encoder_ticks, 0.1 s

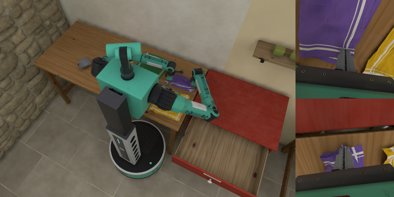R joints 35 42 -50 96 52 -91 121, 553 -287 814, 0 0 -100, -99 -15 0, 2. L joints 58 7 -88 84 58 -85 4, 506 -78 814, 0 0 -100, -96 -28 0, 1. Torso joints 717. Base. Camera -536 -533 2385, 43 29 -85, 51 -86 -4
2441,2529,1484,3143,2643,1014,3423,2,2706,2129,1052,3005,2713,1080,2093,1,717,0,0,2048

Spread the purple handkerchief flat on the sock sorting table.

2441,2528,1482,3140,2643,1015,3422,5,2706,2128,1051,3002,2712,1082,2092,5,716,0,0,2048
